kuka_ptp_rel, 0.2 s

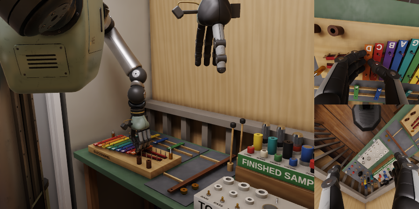R joints 132 18 -105 117 -71 35 99, 410 -33 466, 0 0 -100, 0 100 0, 126, tips 0 -75 145, 23 74 147, 0 74 147, -23 74 147. L joints 62 94 -119 121 -37 -24 59, 208 453 64, 0 0 -100, -70 71 0, 3, tips 0 11 145, 23 -9 147, 0 -10 146, -23 -9 147. Torso joints 912. Base. Camera 251 -706 531, 3 97 -24, 100 -4 -3

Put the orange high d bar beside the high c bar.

L: PTP_REL {A1 -0.31, A2 -0.52, A3 -0.28, A4 -0.46, A5 0.68, A6 -0.03, A7 -0.08}
L: GRIP(0.0)
